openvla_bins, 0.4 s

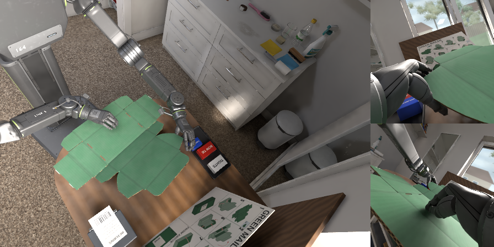R -317 -6 946, 49 46 74, 84 -2 -54, 0, tips 11 40 103, 19 40 105, 3 43 105, -11 42 102, -23 40 92. L -19 93 916, -14 96 23, -63 -27 73, 81, tips 11 11 103, 18 -89 104, 3 -90 106, -11 -90 102, -24 -87 86. Base. Camera 888, 22 -47 -86

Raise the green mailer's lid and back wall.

128 128 128 128 128 128 0 128 128 128 128 128 128 128 128 128 128 128 128 128 128 128 113 114 122 144 83 160 255 129 128 128 128 128 128 128 128 128 128 128 128 128 128 128 128 128 128
